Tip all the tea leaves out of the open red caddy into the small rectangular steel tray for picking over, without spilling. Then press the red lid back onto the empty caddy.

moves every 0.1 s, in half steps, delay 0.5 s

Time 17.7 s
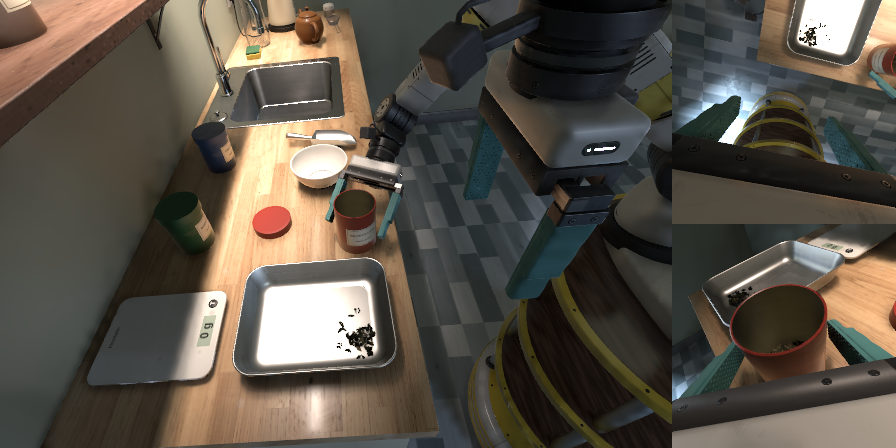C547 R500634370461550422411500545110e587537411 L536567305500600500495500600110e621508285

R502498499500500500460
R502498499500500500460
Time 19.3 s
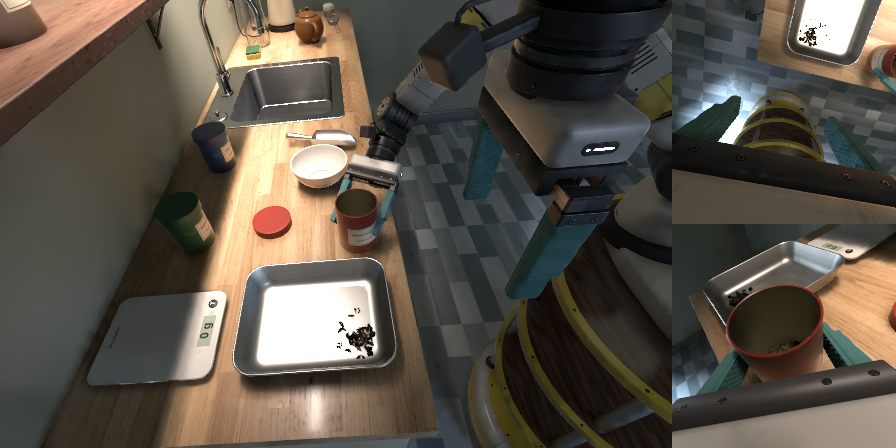C547 R500632370461550423411500545085e588535410 L535567305500600500495500600110e621508285

R482468410477516473500
R478482392474518468500
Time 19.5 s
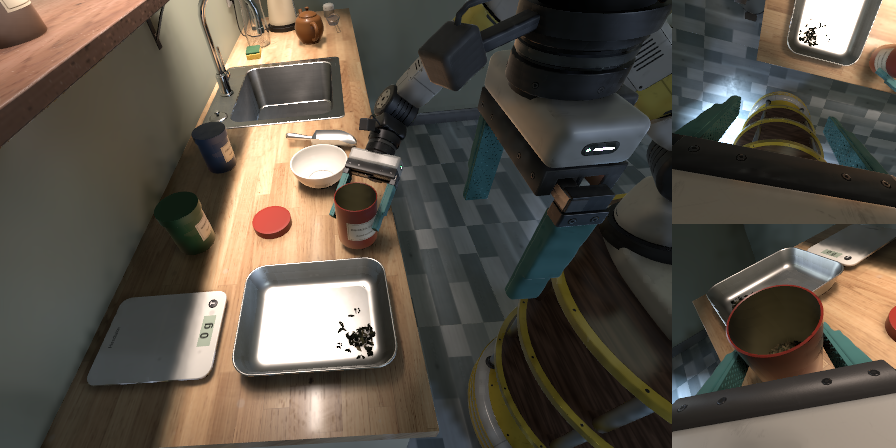C547 R500626370461550423411500545085e591532409 L536567305500600500495500600110e621508285

R478490386471518463500
R478494388470518460500
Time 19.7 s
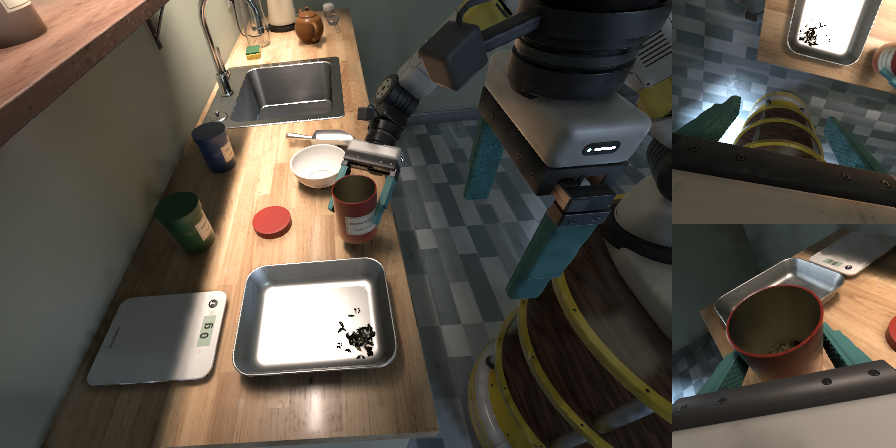C547 R499621367462549422411504546085e592531408 L536567305500600500495500600110e621508285

R480496395470518460500e463520462
R481500405470516460500
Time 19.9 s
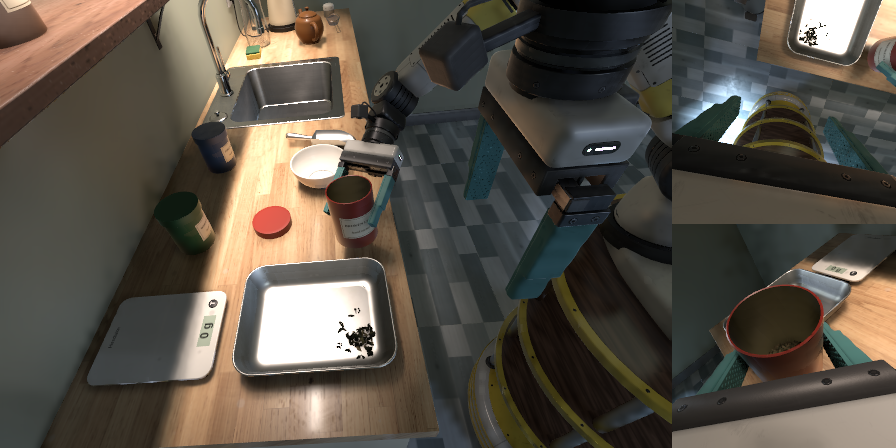C547 R498616359462547420415515550085e592529405 L536567305500600500495500600110e621508285

R485500415472514461500
R487502428472514461500
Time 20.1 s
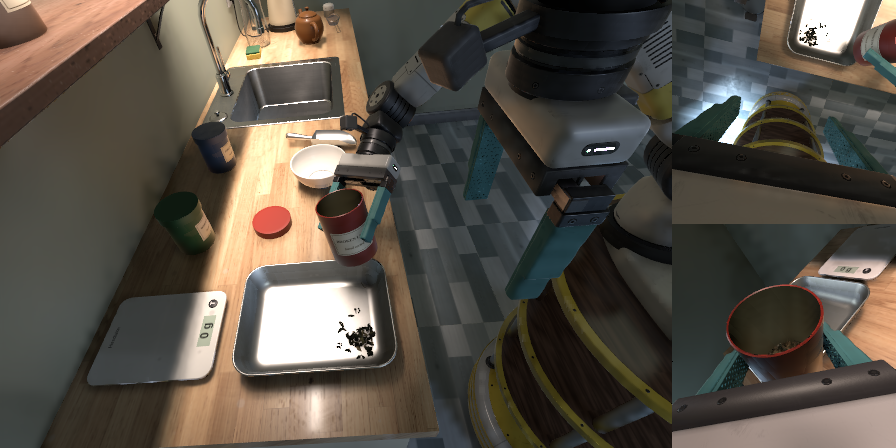C547 R494615344462543418424536554085e588530400 L535567305500600500495500600110e621508285

R490502439472514459500
R492502456473512461500
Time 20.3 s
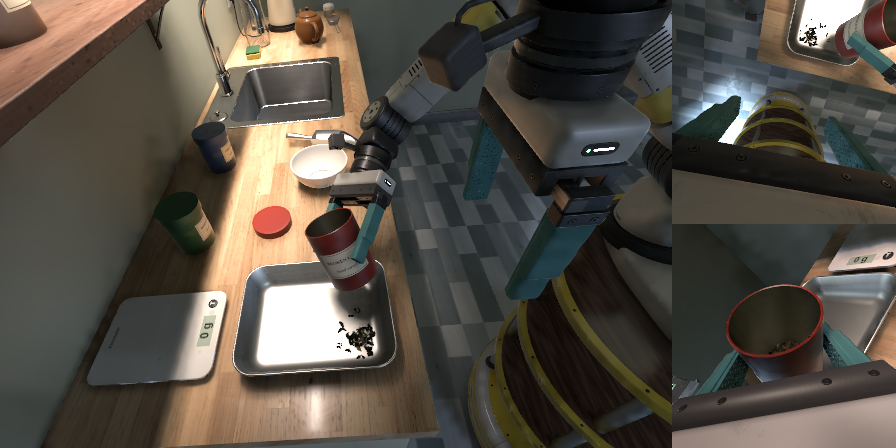C547 R491615332463539416435554553085e584532396 L535567305500600500495500600110e621508285

R497500468478508469500
R499500483485506479500
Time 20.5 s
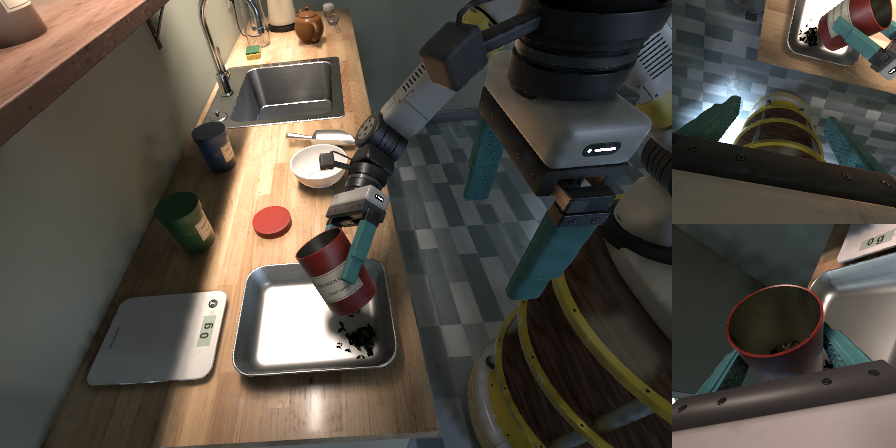C547 R489615323464535413447569550085e581534393 L535567305500600500495500600110e621508285

R500498492491504487500
R503498497495502495500
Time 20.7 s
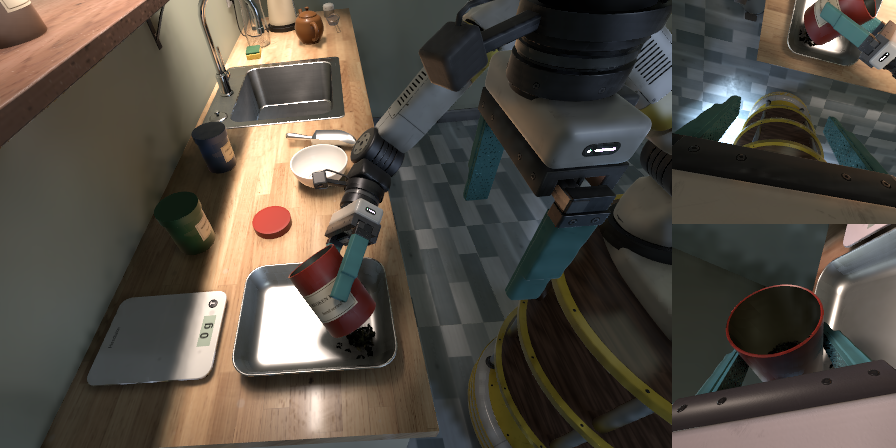C547 R488616316465531412462581544085e578537391 L535567305500600500495500600110e621508285

R502500499
R502500501500500500500
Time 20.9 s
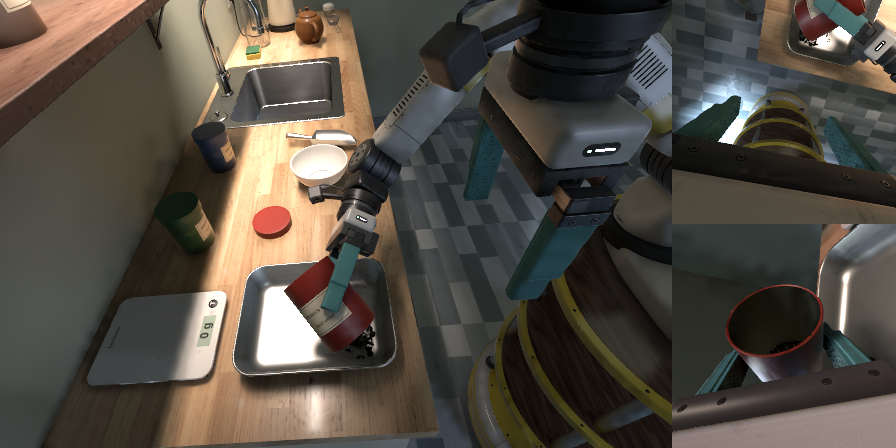C547 R487616312466529411471588539085e576538390 L535567305500600500495500600110e621508285

hold
hold
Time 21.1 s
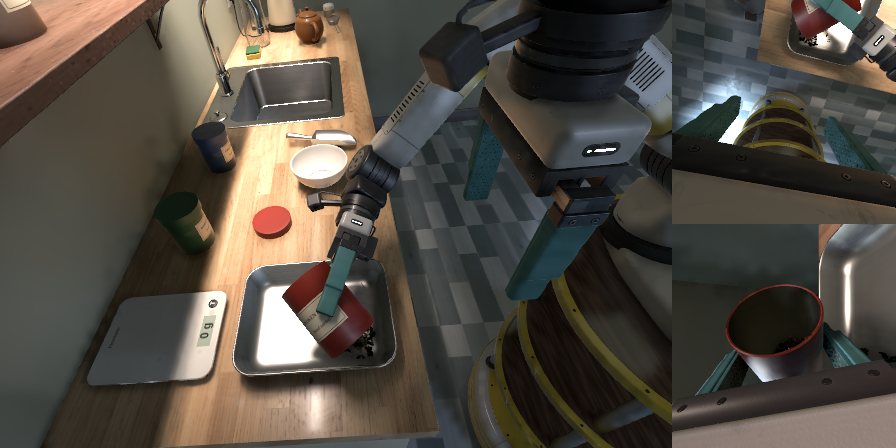C547 R487616311466526410479592535085e575540390 L536567305500600500495500600110e621508285

hold
R502498499
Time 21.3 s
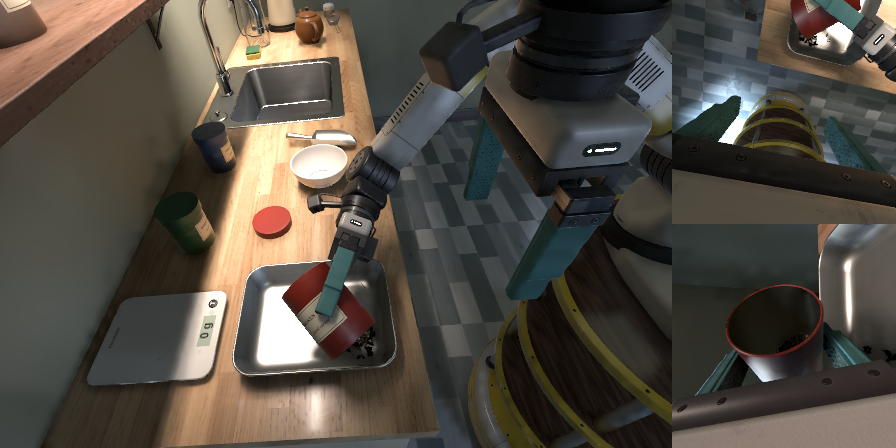C547 R487616311466526410480592534085e575540390 L536567305500600500495500600110e621508285

hold
hold
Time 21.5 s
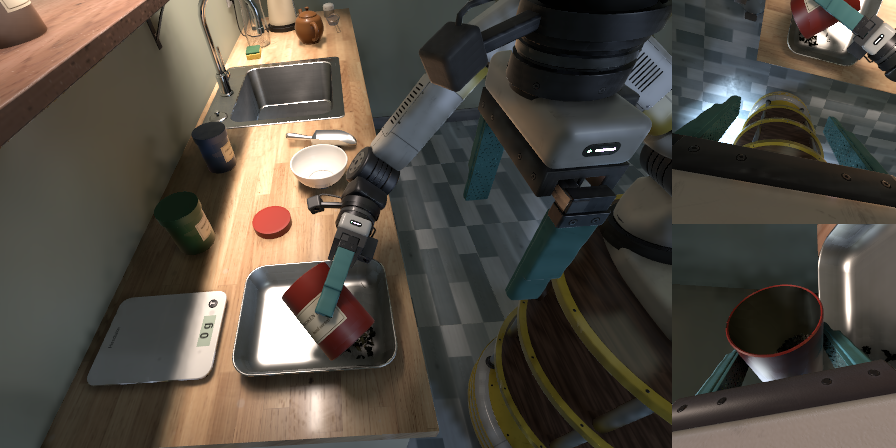C547 R487616311466526410480592534085e575540390 L535567305500600500495500600110e621508285

hold
hold
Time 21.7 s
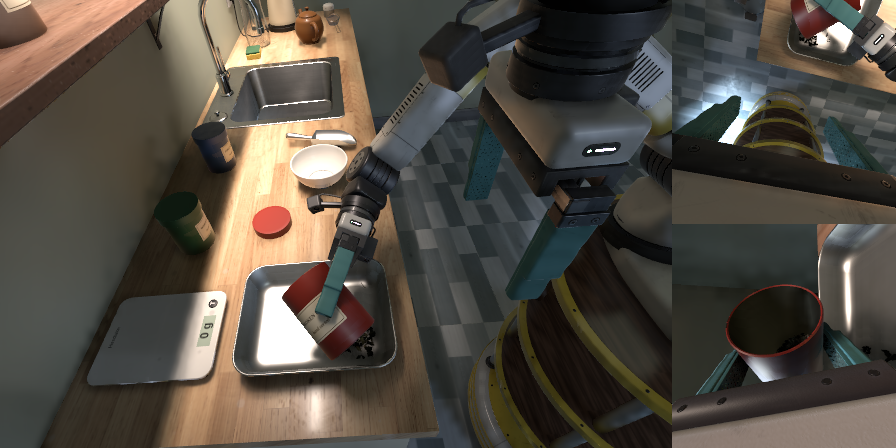C547 R487616311466526410480592534085e575540390 L535567305500600500495500600110e621508285

R502498499497500495500
R502498499493502490500
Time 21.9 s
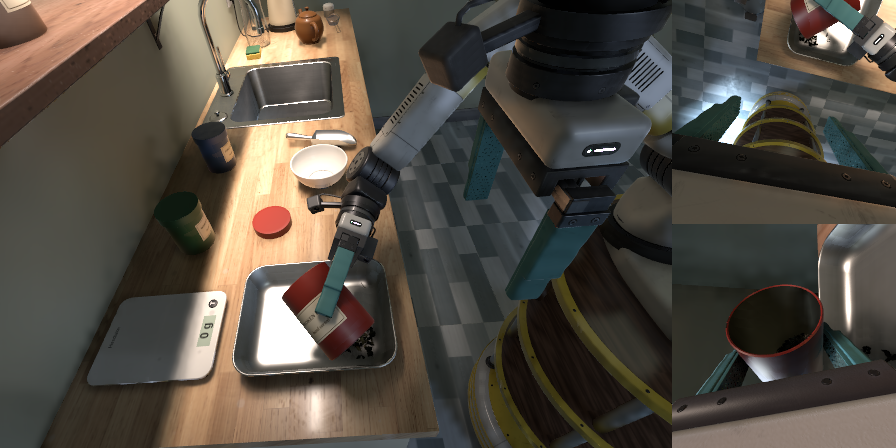C547 R487616311466526410480592534085e575540390 L535567305500600500495500600110e621508285

R502498499486504482500
R502498499483504472500
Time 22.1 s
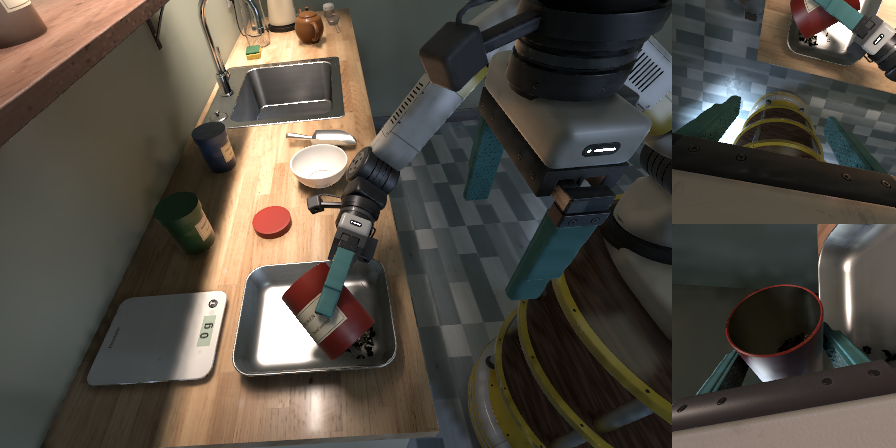C547 R487616311466526410480592534085e575540390 L535567305500600500495500600110e621508285

R502498499480504467500
R505498497479506465500
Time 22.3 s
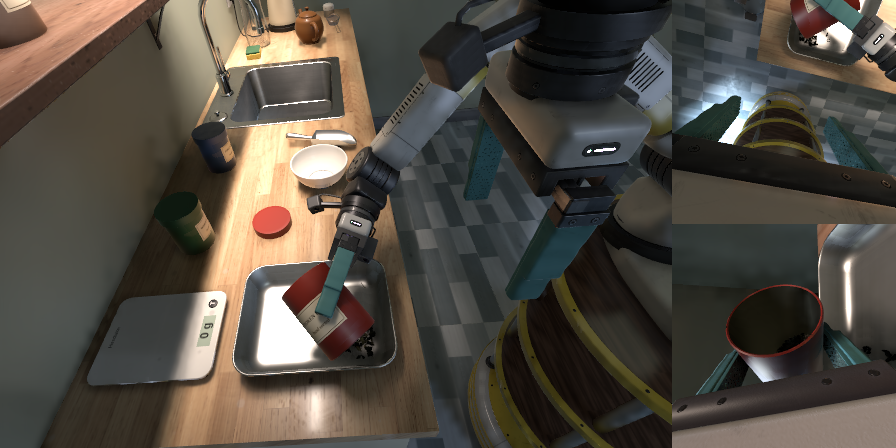C547 R487616310466526410481592534085e575540390 L536567305500600500495500600110e621508285

R504498499479506465500
R502498499480504467500
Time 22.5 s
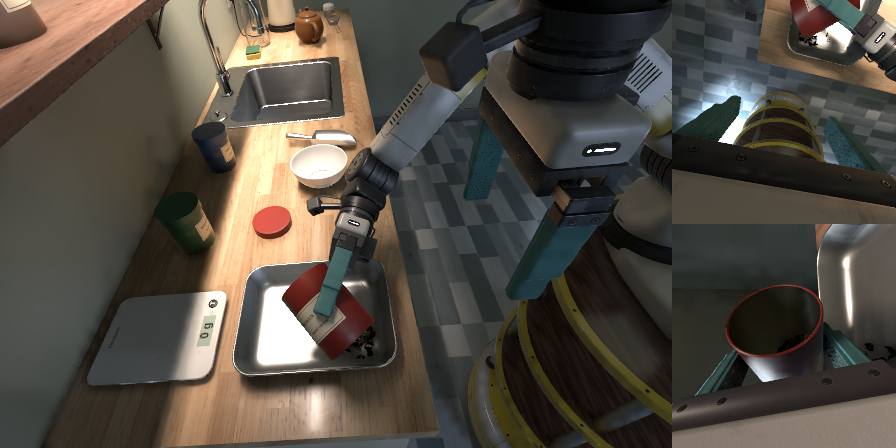C547 R487616310466525409486594531085e574541390 L535567305500600500495500600110e621508285

R502498501481502470500
R502498499483502472500
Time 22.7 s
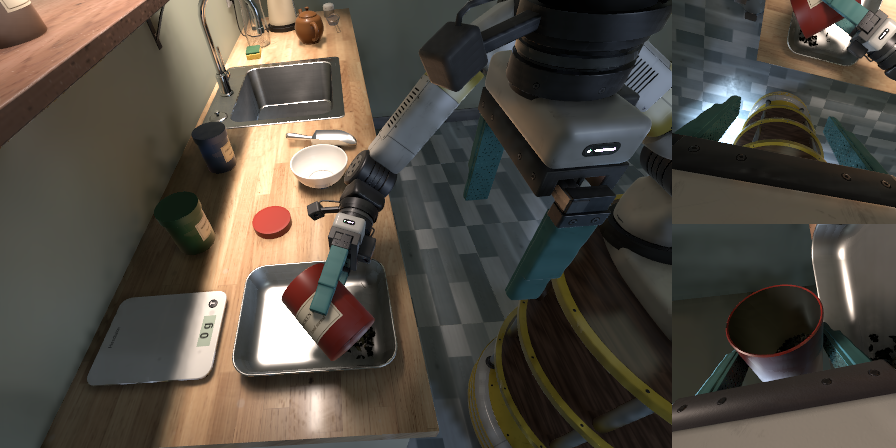C547 R487616310468521408501598522085e573543391 L535567305500600500495500600110e621508285

R502498499484502475500
R504496499486502475500
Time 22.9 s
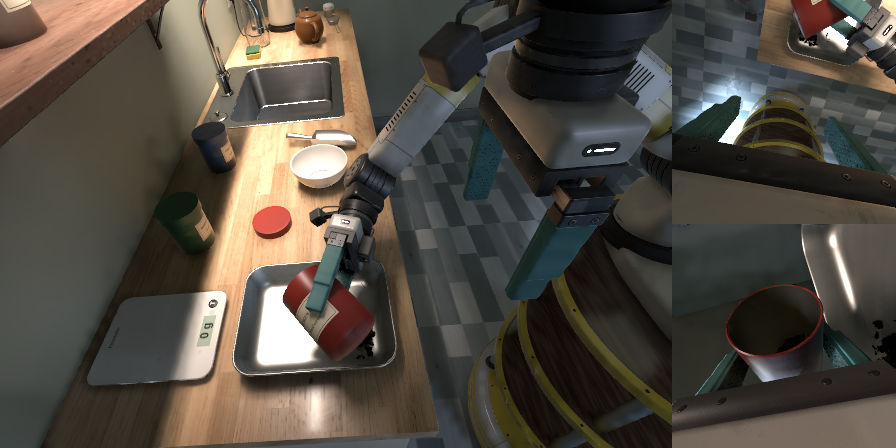C547 R487616310468519407512598516085e572544391 L535567305500600500495500600110e621508285

R504496501486500475500
R502498499486500475500
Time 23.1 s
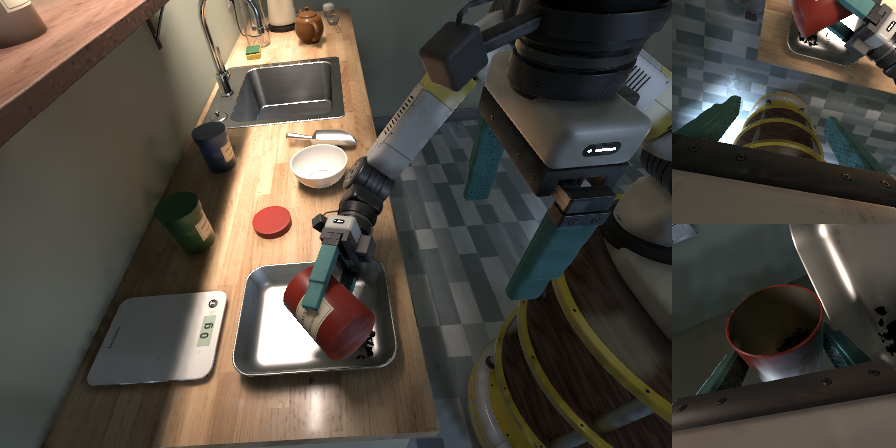C547 R487616310469515406527596507085e571546392 L535567305500600500495500600110e621508285

R502498499486500475500
R502498499488500478500
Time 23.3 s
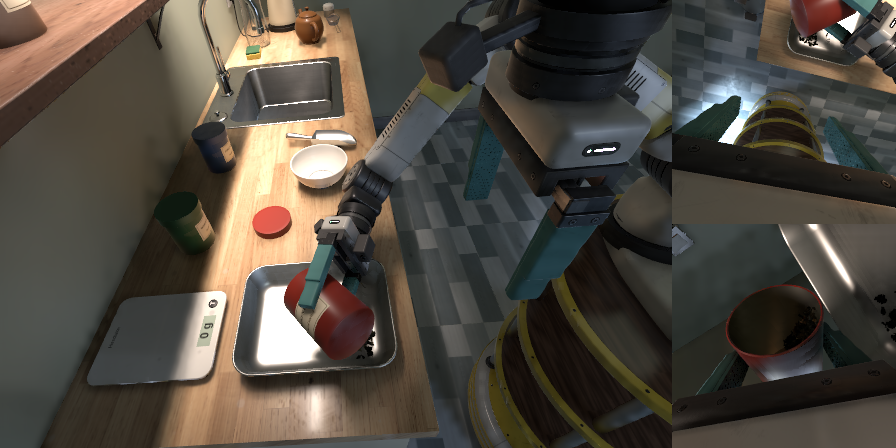C547 R487616310470513406534594502085e570547393 L535567305500600500495500600110e621508285

R502498499488500478500
R504498499486500475500
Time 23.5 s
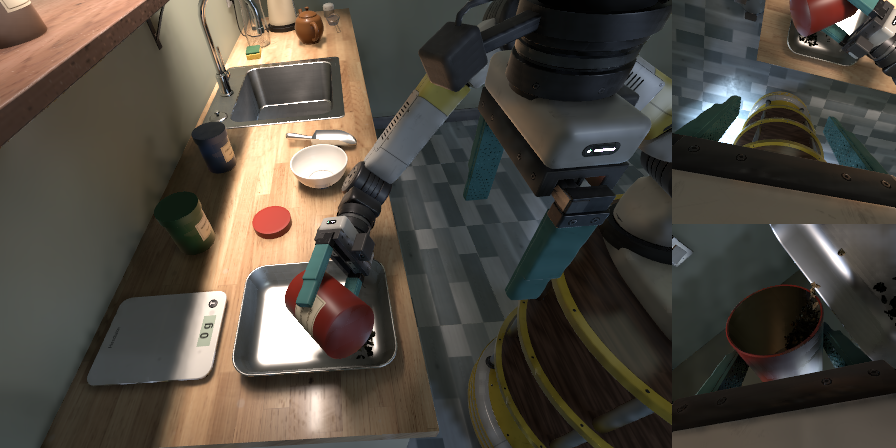C547 R487616310470511405543590497085e570548393 L536567305500600500495500600110e621508285

R504498501486498475500
R502498501488498476500
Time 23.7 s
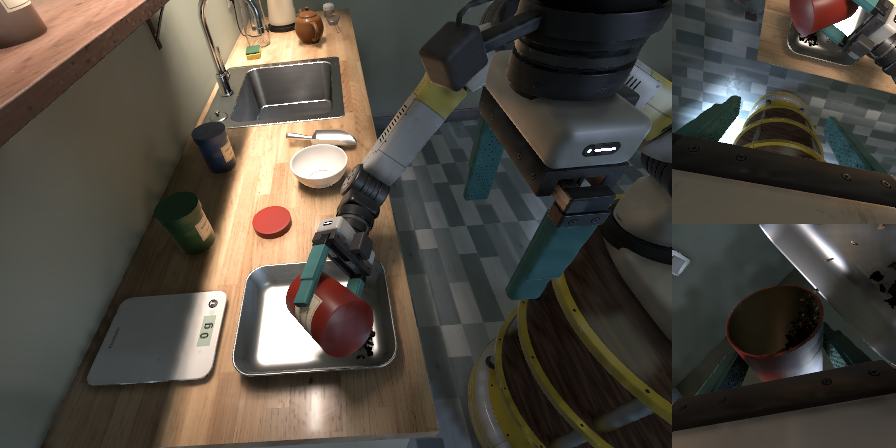C547 R487616310472508404554584491085e569550394 L535567305500600500495500600110e621508285

R502498499489498478500
R502498499491500481500
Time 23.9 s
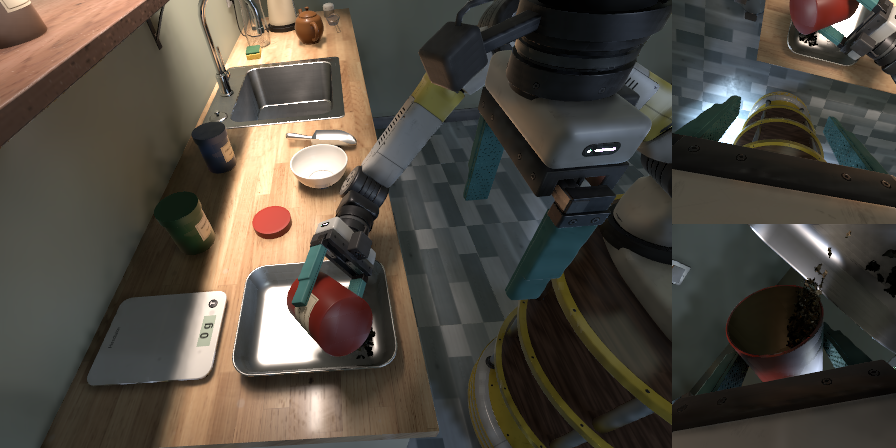C547 R487616310472506404561578487085e568551394 L535567305500600500495500600110e621508285

R502500501493500488500
R504498499496500493500
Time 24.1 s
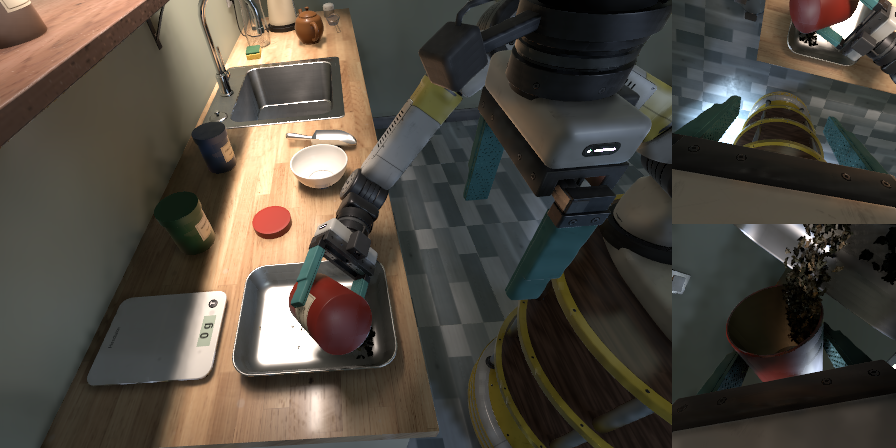C547 R487616310473504404567573484085e568552394 L536567305500600500495500600110e621508285

R502498499
hold
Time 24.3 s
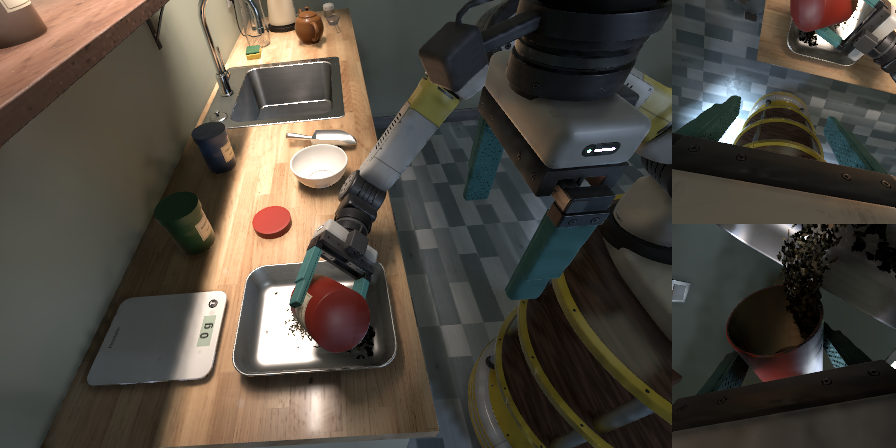C547 R487616310474502403573566482085e567553395 L535567305500600500495500600110e621508285

hold
hold
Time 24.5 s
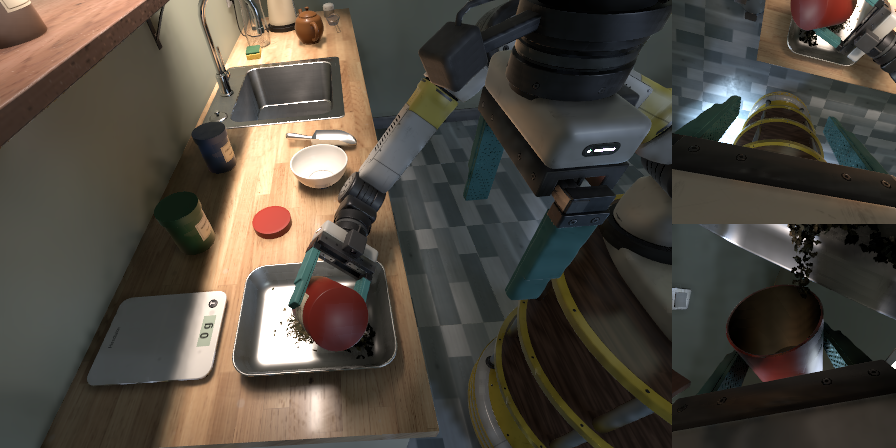C547 R487616310474501403578559480085e566554395 L536567305500600500495500600110e621508285

R504498499501500504500
R502498499505500512500
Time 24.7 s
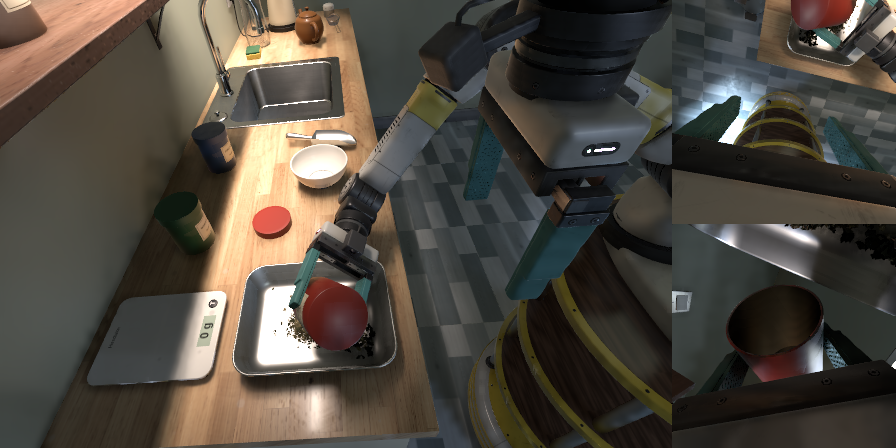C547 R487616310474500403579558479085e566555395 L535567305500600500495500600110e621508285

R502498501511500522500
R502498501517502530500
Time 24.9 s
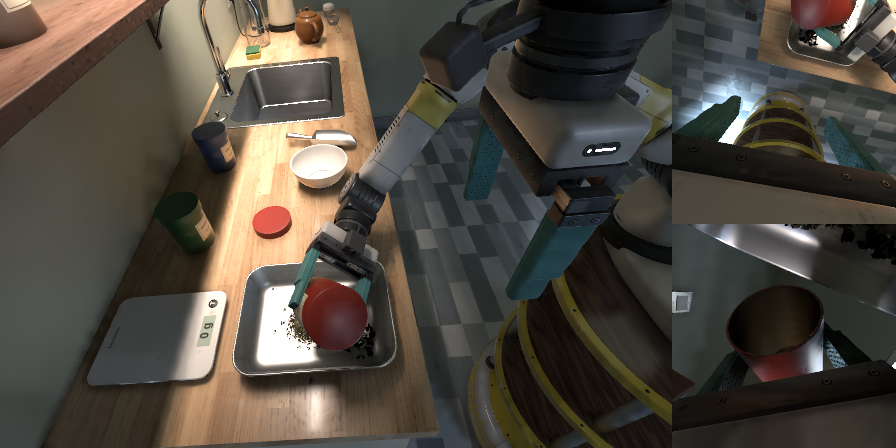C547 R487616310474500403579558479085e566555395 L536567305500600500495500600110e621508285

R502498501521502537500e508482488
R502498501523500544500
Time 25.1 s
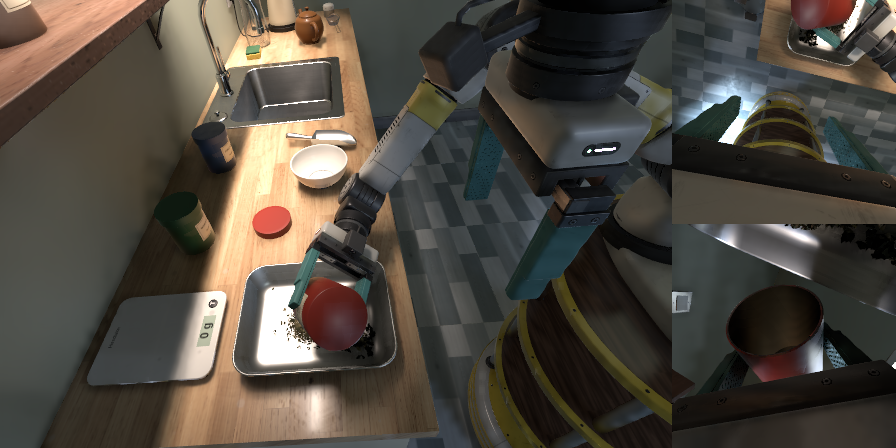C547 R487616310474500403578559479085e566555395 L535567305500600500495500600110e621508285

R500498500526500549500
R500500500529500552500
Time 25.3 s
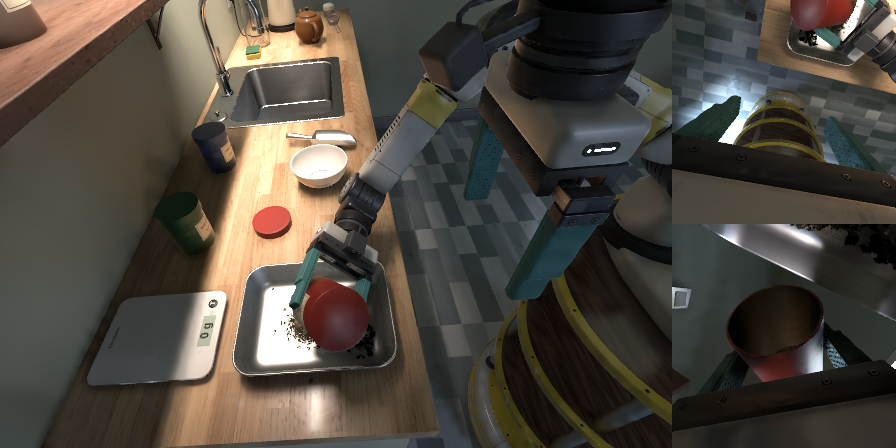C547 R487616310474502403573566482085e567554395 L535567305500600500495500600110e621508285

R502498499531498552500
R502500501531496552500
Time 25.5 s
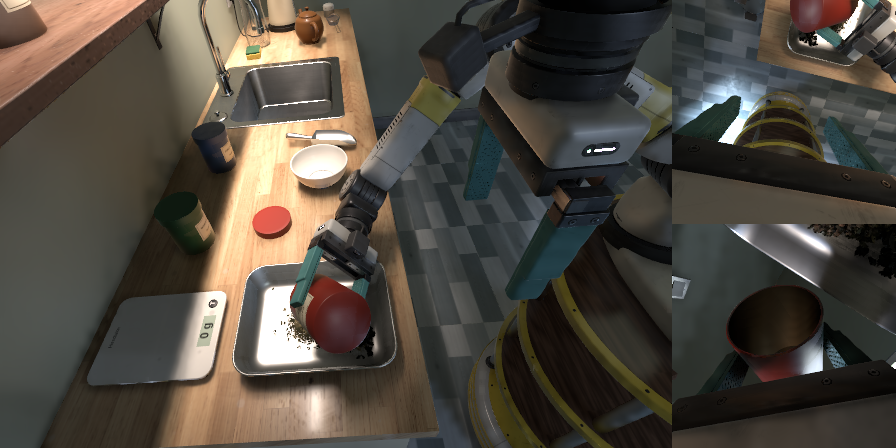C547 R487616310473505404566573485085e567553395 L535567305500600500495500600110e621508285

R501500502530494554500
R501498502532492555500
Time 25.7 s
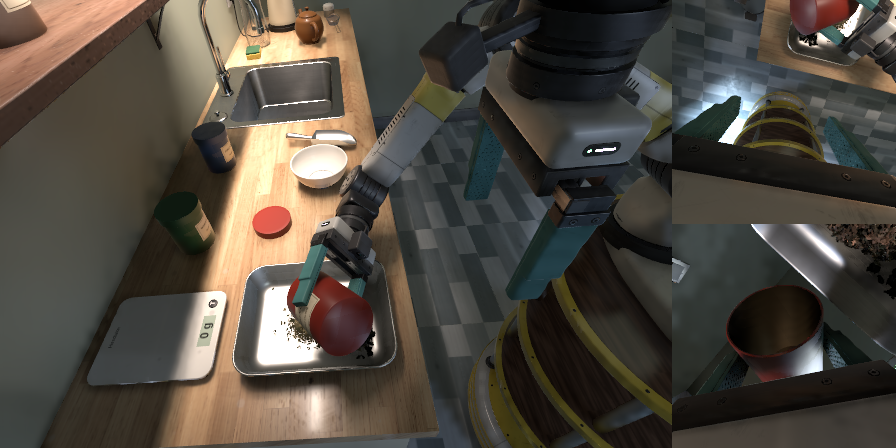C547 R487616310471510405548588495085e569549393 L536567305500600500495500600110e621508285

R504496507533490553500
R506496516533490551500
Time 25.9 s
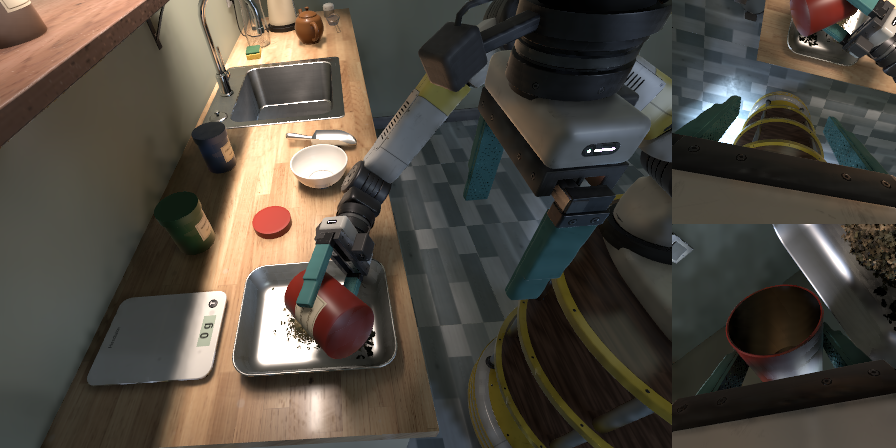C547 R487616310470515406529596506085e571546392 L536567305500600500495500600110e621508285

R508494531533488551500
R512494547533486551500
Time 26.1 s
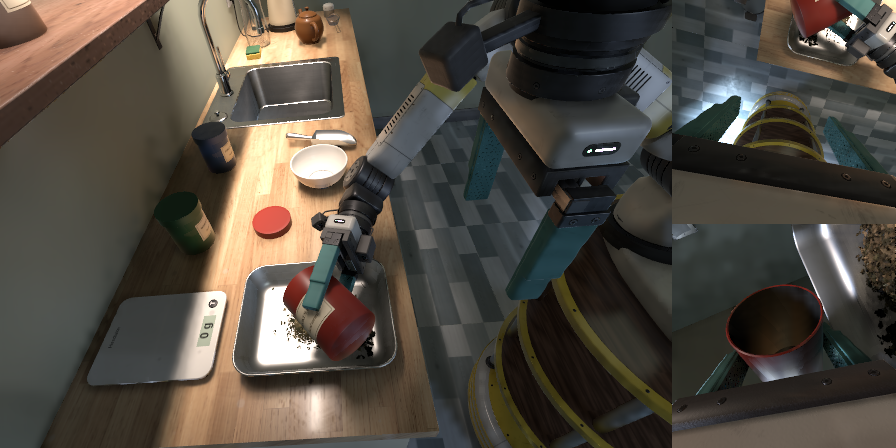C547 R487616310468519407508598518085e572544392 L536567305500600500495500600110e621508285

R516494567535484552500
R522494585536484550500
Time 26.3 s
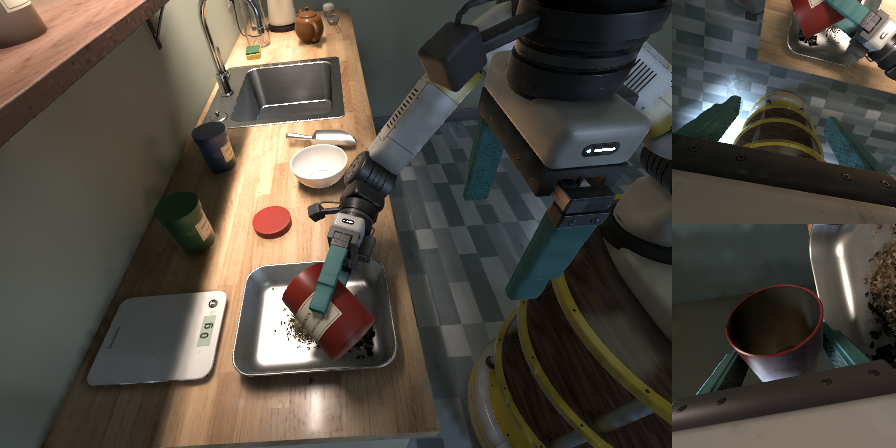C547 R487616311467524409487595530085e574541391 L535567305500600500495500600110e621508285

R524494598535482547500e533474522
R525496609533480547500e532480526
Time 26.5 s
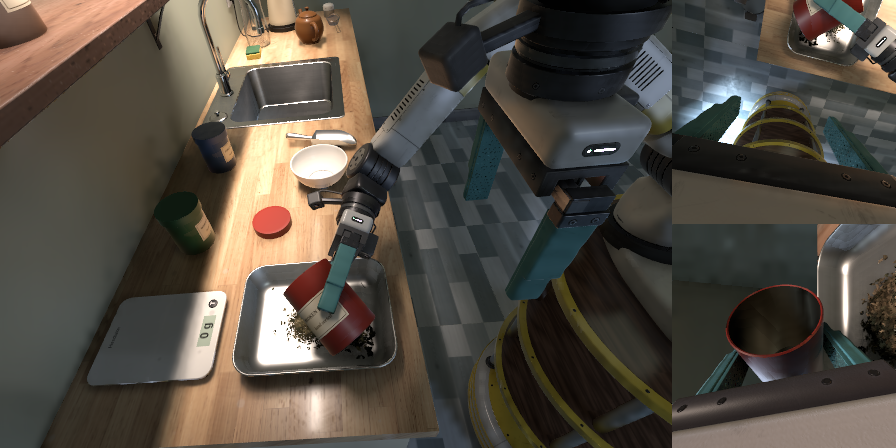C547 R488616314465529411468586541085e577538391 L536567305500600500495500600110e621508285

R528500614531480544500
R529506618532480540500
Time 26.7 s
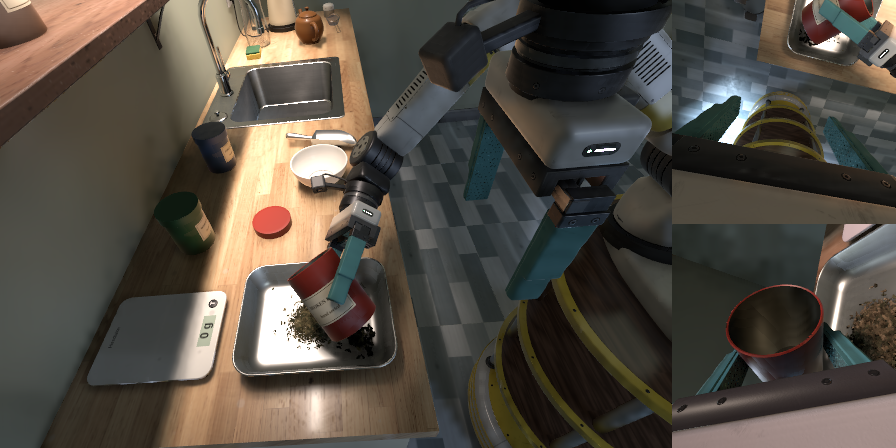C547 R489615319465533412454575547085e578537392 L535567305500600500495500600110e621508285

R527514611530482535500
R524524598524484532500
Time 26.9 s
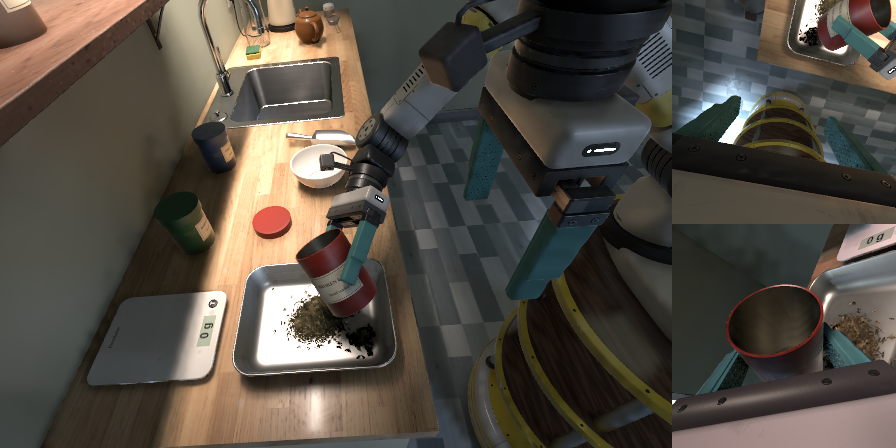C547 R491615329463538415438558553085e583533395 L536567305500600500495500600110e621508285

R519538574518486524500
R513548549515490515500
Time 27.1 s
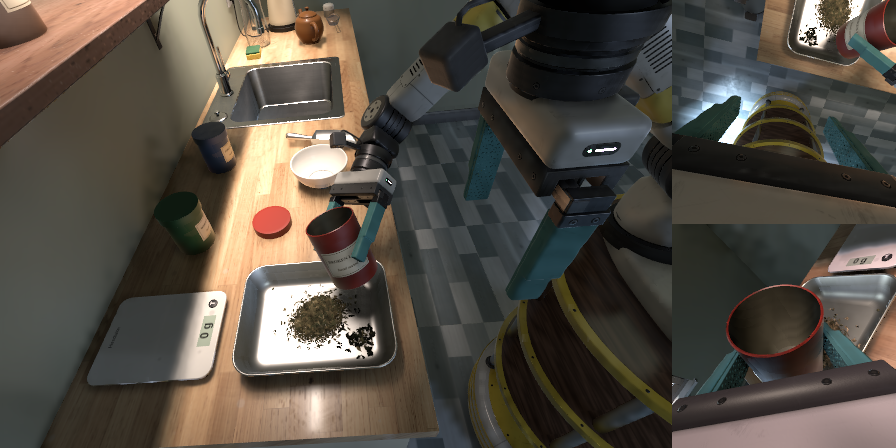C547 R494615342462542417425539554085e587530397 L536567305500600500495500600110e621508285

R508552525508496508500
R504550509
